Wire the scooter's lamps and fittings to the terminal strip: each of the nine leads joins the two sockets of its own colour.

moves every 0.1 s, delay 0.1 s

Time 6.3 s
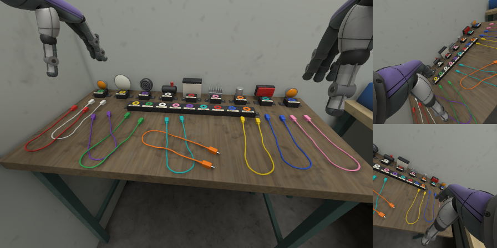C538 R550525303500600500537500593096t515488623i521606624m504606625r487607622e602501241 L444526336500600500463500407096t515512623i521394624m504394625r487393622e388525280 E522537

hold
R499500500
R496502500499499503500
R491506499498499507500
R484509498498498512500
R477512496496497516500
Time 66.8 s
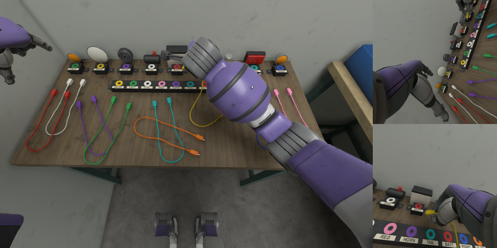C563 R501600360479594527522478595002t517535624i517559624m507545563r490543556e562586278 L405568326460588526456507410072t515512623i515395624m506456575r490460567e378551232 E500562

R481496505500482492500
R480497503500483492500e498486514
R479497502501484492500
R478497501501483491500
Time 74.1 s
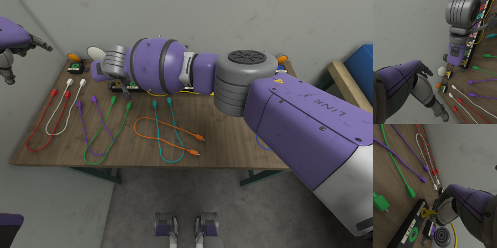C563 R435608355501577564400501501002t516536624i516559624m507545563r490543556e525554297 L405568326460588526456507410072t515512623i515395624m506456575r490460567e378551232 E500562

R502504502498500503500
hold
hold
hold
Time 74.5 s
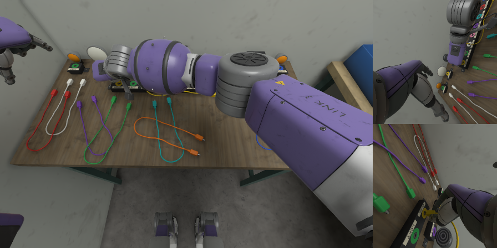C563 R435609355498579562400496501001t515536623i516559624m507545563r490543556e526555297 L405568326460588526456507410072t515512623i515395624m506456575r490460567e378551232 E500562

hold
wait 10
Rt504516494i502485494
hold
hold
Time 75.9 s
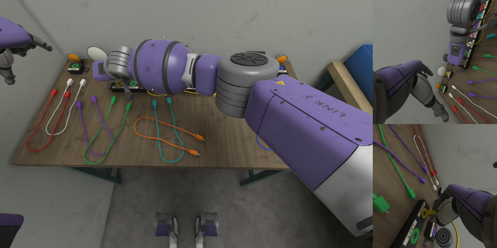C563 R435609355498579562400496501001t515536623i516559624m507545563r490543556e526555297 L405568326460588526456507410072t515512623i515395624m506456575r490460567e378551232 E500562

hold
hold
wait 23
R501505500498500502500t503520492i503481492
R502507500497500503500t505528487i506473487
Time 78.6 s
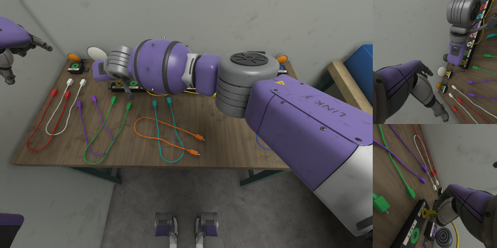C563 R435609355498579562400496501001t516536623i516559624m507545563r490543556e526555297 L405568326460588526456507410072t515512623i515395624m506456575r490460567e378551232 E500562

R503508501497501503500t506529486i506472486
R503510502497501503500t506530485i506471485
R503510502497500503500i506470485
R505512502497500503500
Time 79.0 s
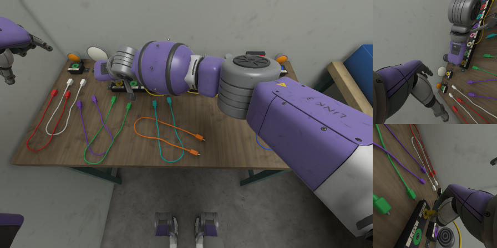C562 R435610355494581559400491501000t514537623i516559624m507545563r490543556e527556297 L405568326460588526456507410072t515512623i515395624m506456575r490460567e378551232 E500562

R506513502497500503500
R506514502497501503500t505528486
R505514502
hold
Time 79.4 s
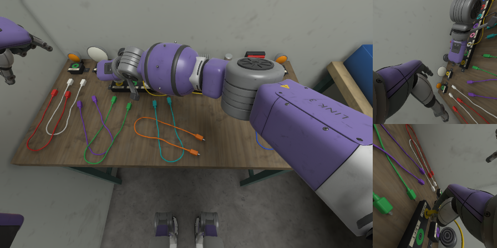C562 R436611355488582556401485501000t513538622i516560625m507545563r490543556e530558297 L405568327460588526456507410072t515512623i515395624m506456575r490460567e378551232 E500562

R505510503
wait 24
Rt507526488
hold
hold
hold
hold
hold
hold
hold
hold
hold
hold
hold
hold
hold
hold
hold
hold
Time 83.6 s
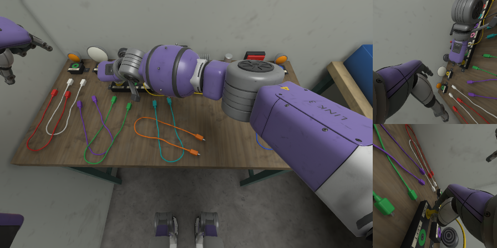C562 R436612355488582556401484501000t512539622i516561625m507545563r490543556e530558297 L405568327460588526456507410072t515512623i515395624m506456575r490460567e378551232 E500562

hold
hold
hold
hold
hold
hold
hold
hold
hold
hold
hold
hold
hold
hold
hold
hold
hold
hold
hold
hold
hold
hold
hold
hold
hold
hold
hold
hold
hold
hold
hold
hold
hold
hold
hold
Rt508527488
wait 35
R502505502t508525488i506470485
R500500500t506518493i504478491
R500500500499500499500t501506498i501492498
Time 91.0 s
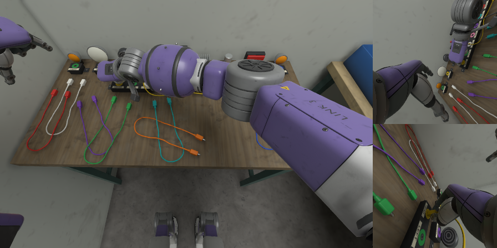C562 R436611355489582556401485502000t513539623i516561625m507545563r490543556e530558297 L405568326460588526456507410072t515512623i515395624m506456575r490460567e378551232 E500562

Rt499500500i499501500
Rt499500500i499502500
Rt500499500i500502500
Rt500498500i500502500
Rt500498499
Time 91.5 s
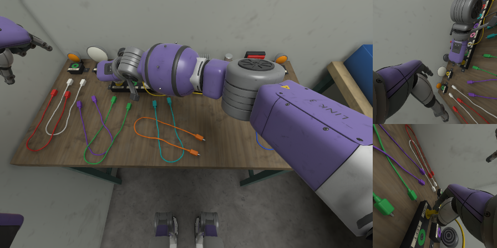C563 R436611354489582555401486502003t512537623i515564625m507545563r490543556e530558297 L405568326460588526456507410072t515512623i515395624m506456575r490460567e378551232 E500562

hold
R500498500t501495500i500502500m500500502r500499502
R500487498t502493502i500502500m500497504r500499505
R502473496t502493502m500500505r500499506e510486509
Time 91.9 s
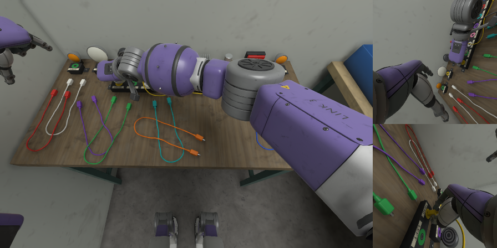C563 R436611354489583555401486502006t513534622i515566625m507545563r490543556e530558297 L405568326460588526456507410072t515512623i515395624m506456575r490460567e378551232 E500562

R506459494499500499500m500498506r500499506
R511451494498501499500m500500507r500499505
R522452494495502498500t501499500
R533459494492503497500t501497500i500502500r500499502
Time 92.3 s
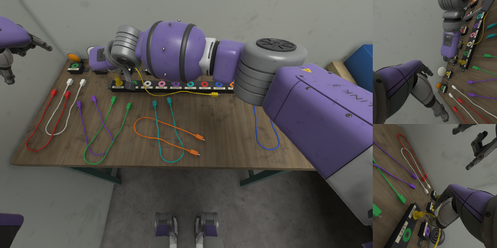C563 R438595352490583555401486502013t514527624i515567625m507542571r490541564e536550301 L405568326460588526456507410072t515512623i515395624m506456575r490460567e378551232 E500562

R545473495489502496500t501495500i500504500m500501502
R551489495488501496500t500496500
R556500497488501497500e545493499
R557507498488500498500e545497496
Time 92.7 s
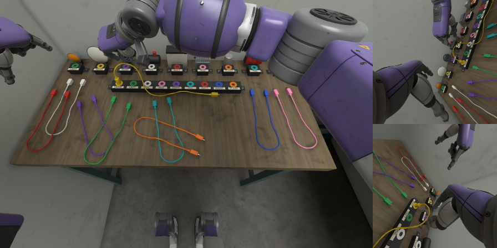C563 R456583349496590543401492507019t515523624i515571626m507544574r490540566e552542304 L405568326460588526456507410072t515512623i515395624m506456575r490460567e378551232 E500562

R554512498489499498500
R555516498490499498500
R554518498490499498500
R555521498490499498500
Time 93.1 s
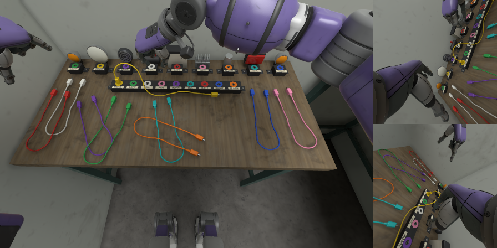C563 R479587348498596529400495507020t515523624i515571626m507544574r490540566e570542301 L405568326460588526456507410072t515512623i515395624m506456575r490460567e378551232 E500562

R552522498492498499500e531507485
R552524498492498499500
R550525499493498499500
R549527498493498499500
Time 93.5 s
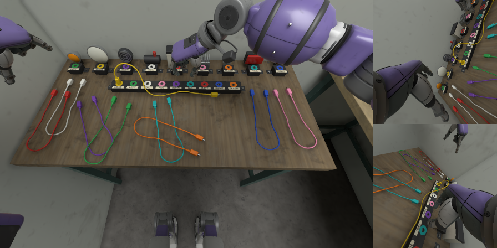C563 R502597347499599517400498505020t515523624i515571626m507544574r490540566e585546295 L405568326460588526456507410072t515512623i515395624m506456575r490460567e378551232 E500562

R548529498493498499500
R545531498494499499500
R532528499497499499500e509508491
R521525499e505506494
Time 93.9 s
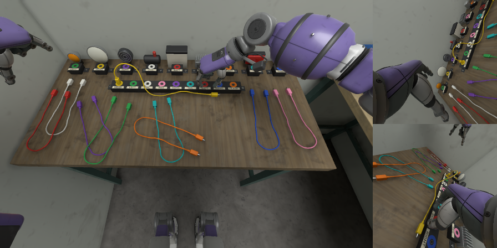C563 R522609345499600507400499503020t515523624i515571626m507544574r490540566e593552288 L405568326460588526456507410072t515512623i515395624m506456575r490460567e378551232 E500562

R509519500
R502512500
R500506500
hold
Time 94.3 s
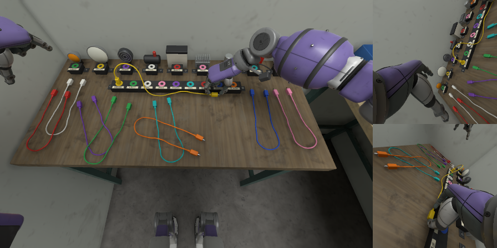C563 R528617345500600506400500502020t515523624i515571626m507544574r490540566e594554286 L405568326460588526456507410072t515512623i515395624m506456575r490460567e378551232 E500562

hold
hold
hold
hold
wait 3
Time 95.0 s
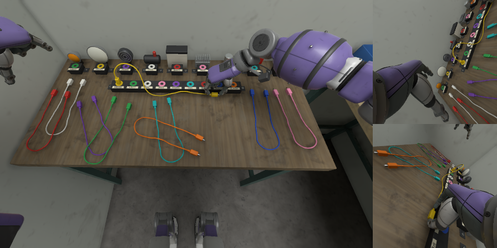C563 R528618345500600507400500502020t515523624i515571626m507544574r490540566e594554286 L405568326460588526456507410072t515512623i515395624m506456575r490460567e378551232 E500562

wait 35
Rt500505500i500495500
Rt500506500
Ri500495500
Rt499500500i500494500
Rt500499500i500494500
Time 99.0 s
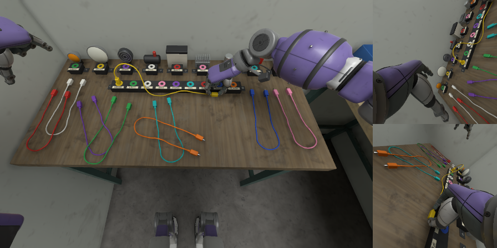C563 R528618345500600507400500502013t515527624i515567626m507544574r490540566e594554286 L405568326460588526456507410072t515512623i515395624m506456575r490460567e378551232 E500562

Rt500502499i500497499
Rt501508499i501494498m500500498r500500499
Rt501512497i501490496m500500497r500500497
Rt501509498i501493498m500500497
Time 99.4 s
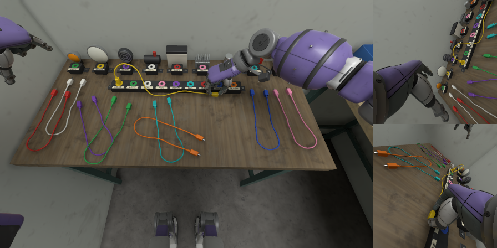C563 R528618345500600507400500502013t515526624i515565626m507544574r490540566e594554286 L405568326460588526456507410072t515512623i515395624m506456575r490460567e378551232 E500562

Rm500500497r500500497
Rt500506499m500500497r500500497
Rm500500497r500501498
hold
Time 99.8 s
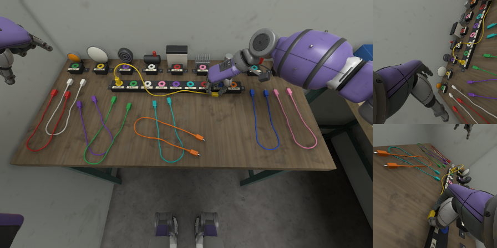C563 R528617345500600507400500502011t515528624i515565625m507544570r490540562e594554286 L405568326460588526456507410072t515512623i515395624m506456575r490460567e378551232 E500562

hold
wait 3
R498501495501500500500
R496501490502500500500
R495502487503500500500
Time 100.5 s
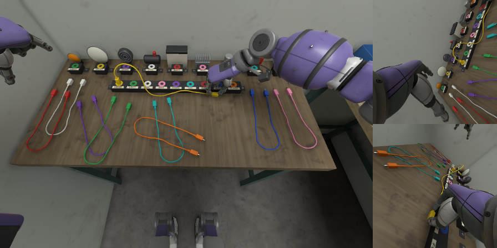C563 R528617344500600507400500502011t514528624i515565625m507544568r490541561e594554286 L405568326460588526456507410072t515512623i515395624m506456575r490460567e378551232 E500562

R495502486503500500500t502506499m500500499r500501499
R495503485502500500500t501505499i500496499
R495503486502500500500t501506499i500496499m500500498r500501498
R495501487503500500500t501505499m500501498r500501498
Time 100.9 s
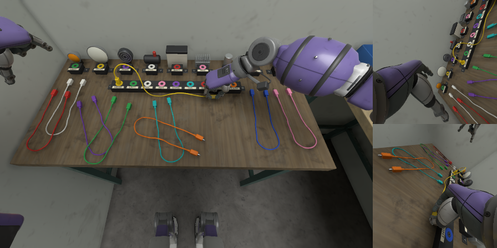C563 R526618339501599511400500502003t515533623i516559624m507544567r490542560e598554283 L405568326460588526456507410072t515512623i515395624m506456575r490460567e378551232 E500562

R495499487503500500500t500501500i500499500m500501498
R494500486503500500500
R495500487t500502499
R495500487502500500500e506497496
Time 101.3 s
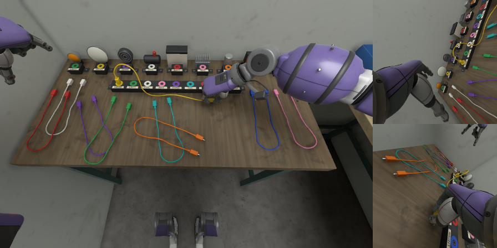C563 R523618333501599516400501502003t515533624i516559624m507545565r490543558e601554280 L405568326460588526456507410072t515512623i515395624m506456575r490460567e378551232 E500562

R494500487503500501500i500498499e506497496
R495500486503500500500r500500499
R495500486503500500500
R495500487503500500500t501503499m499500499
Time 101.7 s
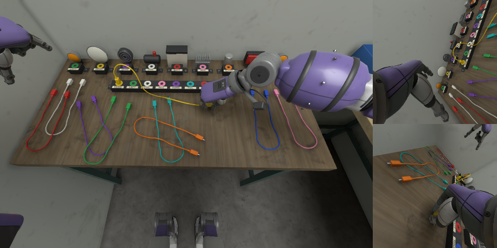C563 R521617328501598520400500502004t515533623i516559624m507545565r490543558e603553278 L405568326460588526456507410072t515512623i515395624m506456575r490460567e378551232 E500562

R495501487502500500500
R495501487502500500500t501504499i501497499m500500499r500500499
R495500487503500500500m500500499
R495500487503500500500
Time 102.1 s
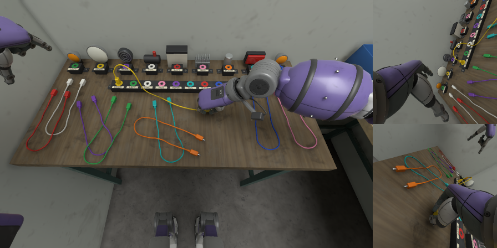C563 R519618322501597523400500502004t515533623i516559624m506545564r490543557e605554276 L405568326460588526456507410072t515512623i515395624m506456575r490460567e378551232 E500562

R495500488503500500500i500497499m500500499
R497500493t500501500i499500500m500500502r500499502
Rt500494501i499507501m500498506r500499505
Rt500489501i499512501m500500507r500500507
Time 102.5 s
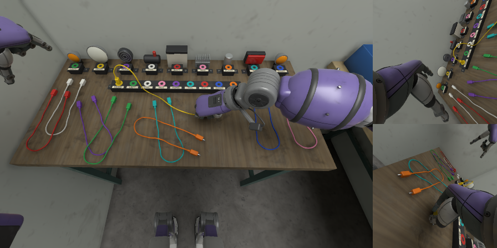C563 R517618318501596527400500503003t516534623i516559624m506545564r490542557e606555274 L405568326460588526456507410072t515512623i515395624m506456575r490460567e378551232 E500562

R500500500m500500504r500499506
Rm500500502r500499505
Rm500500502
hold
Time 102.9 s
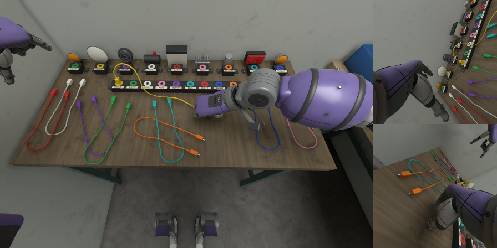C563 R517618318501596527400500503019t515523624i515570625m507544570r490541564e606555274 L405568326460588526456507410072t515512623i515395624m506456575r490460567e378551232 E500562

R500499500m500500502
R500497500m500500502
R500493500
R500482500m500500502
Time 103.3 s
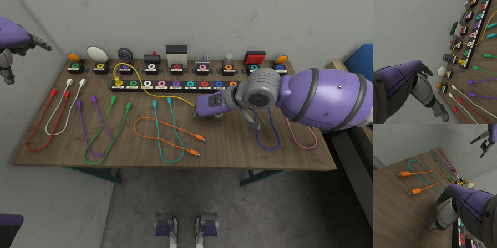C563 R517617318501596527400500502020t515523624i515571625m507544572r490541566e606555274 L405568326460588526456507410072t515512623i515395624m506456575r490460567e378551232 E500562

R500474500
R500481500
R500493500
hold
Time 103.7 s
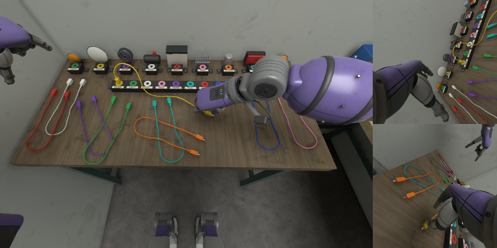C563 R517609318501596527400500502020t515522624i515571625m507544574r490541566e607552275 L405568326460588526456507410072t515512623i515395624m506456575r490460567e378551232 E500562

hold
hold
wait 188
R503489500499500500500t500503500i500498500 L510502499499500498500t500497501i500509502
R506478501497502500500t500502500i500499500 L522505498499501495500t500491502i500514502
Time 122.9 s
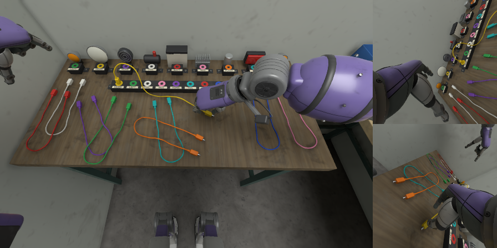C563 R517609318501596527400500502020t515522624i515571625m507544574r490541566e607552275 L405568326460588526456507410072t515512623i515395624m506456575r490460567e378551232 E500562

R510472503493506499500t500506499i501494499m500500498r500500499e505481502 L530506497497503490500t500489501i500516501
R513472504488509498500t500502500i500497500m499500500r500499500 L534507498496504485500t500488500i500512500
R516471505486511498500t500502500 L537508499495504483500t500490500i500511500
R519471505485511499500t499499501i499501501m500500501r500500501 L541511499494504482500t500489500i500512500
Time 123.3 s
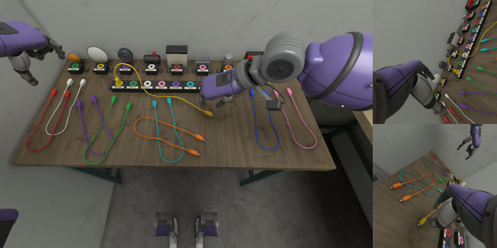C563 R521598318504598517401502510013t516527624i516567625m506544573r490540565e609545275 L417570325473593524454509411051t515500625i515412625m506456575r490460567e378550235 E500562

R521471505485511500500t500501500i500499500 L542510499493504483500t500488500i500512500
R524471505486512501500t500506499i500493499m500500498r500501498 L544511499492504483500t500490500i500512500e513525520
R528468506486512502500t500499500i500499500m500500501r499500500 L545512500492504483500t500490500i500506500
R531467506487511503500t500498500m500500501r500500501 L546514500492503484500t500491500i500506500
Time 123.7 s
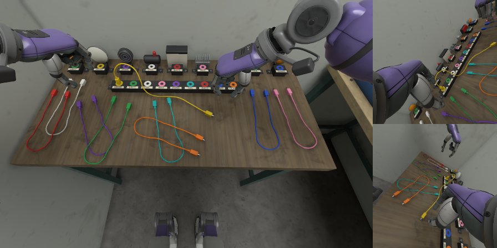C563 R530586320505600495404506526012t515528624i515566625m506544573r490541566e611539274 L436575325498599515452512413030t515487625i515427626m506456575r490460567e382557242 E500562

R535464506488510505500r500500501 L548515501491503484500t500490500
R538465506491509505500 L548515501491503485500t500496499i500508498m500500499r500500499
R539464506494506505500 L549516501491503486500t501482495i503521493m500500497r500500497
R538466505497504505500 L548517502490502486500t500497500i500499500m500501500r499500500
